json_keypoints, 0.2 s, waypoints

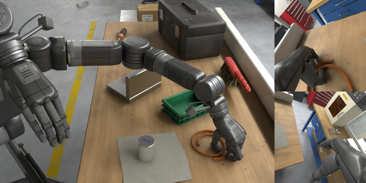R 435 30 1099, 0 0 -100, 100 0 0, 96, tips 15 -12 123, 21 106 124, 4 106 125, -13 107 122, -28 104 102. L 664 461 815, 1 0 -100, -99 12 -1, 13, tips 17 -26 106, 18 -65 107, 6 -44 74, -10 -40 66, -21 -39 60. Camera 886 -175 1503, -56 59 -58, 73 68 0
{"right": {"points": [435.7, 30.0, 1218.6, 377.5, 29.8, 1098.7, 493.5, 29.8, 1098.5], "thumb": [14.9, -12.0, 123.1], "index": [21.1, 105.6, 124.2], "middle": [3.9, 106.3, 125.3], "ring": [-12.6, 106.7, 121.6], "little": [-28.2, 104.3, 102.2]}, "left": {"points": [663.3, 461.6, 935.3, 647.5, 463.3, 815.2, 680.6, 459.4, 815.4], "thumb": [16.7, -25.7, 106.2], "index": [17.8, -64.5, 107.2], "middle": [5.9, -43.7, 74.0], "ring": [-9.9, -40.0, 66.3], "little": [-21.3, -39.3, 59.9]}}

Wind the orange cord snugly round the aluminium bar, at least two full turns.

{"right": {"points": [435.9, 29.9, 1218.4, 377.8, 29.8, 1098.4, 493.8, 29.8, 1098.3]}, "left": {"points": [662.9, 461.6, 932.7, 650.4, 462.9, 812.7, 674.8, 459.7, 812.7], "thumb": [17.1, -30.6, 106.6], "index": [18.4, -56.9, 107.6], "middle": [5.9, -43.8, 74.5], "ring": [-10.0, -39.9, 65.8], "little": [-21.0, -39.3, 60.2]}}
